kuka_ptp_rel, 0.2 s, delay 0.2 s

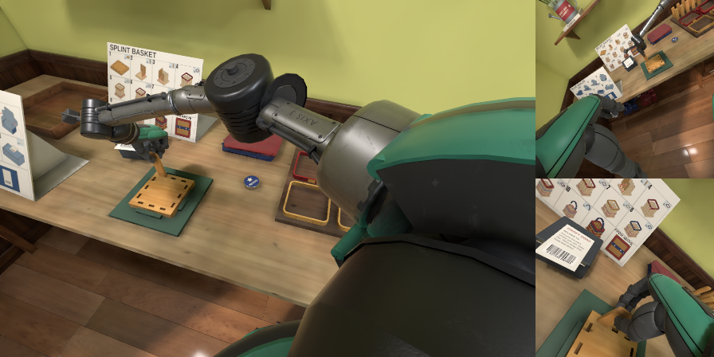R joints 90 11 -111 49 63 -79 106, 659 -172 117, 2 -2 -100, 51 -86 3, 7, tips 16 35 124, 23 57 126, 6 57 126, -10 43 56, -22 42 51. L joints -14 94 58 86 119 -103 -37, 361 457 487, 0 1 -100, -66 75 1, 96, tips 15 12 123, 21 -106 124, 4 -106 125, -13 -107 122, -28 -104 102. Torso joints 311. Base. Head -44 45. Camera 85 -56 566, 47 -49 -73, -69 -72 4

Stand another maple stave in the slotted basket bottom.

R: GRIP(17.1)
R: SET_thumb({thumb_x 0.0, thumb_y -1.3, thumb_z 0.0})
R: SET_index({index_x 0.0, index_y 1.8, index_z 0.0})
R: SET_middle({middle_x 0.0, middle_y 1.8, middle_z 0.0})
R: SET_ring({ring_x 0.1, ring_y -2.3, ring_z 3.8})
R: SET_little({little_x -0.6, little_y -0.7, little_z 2.7})
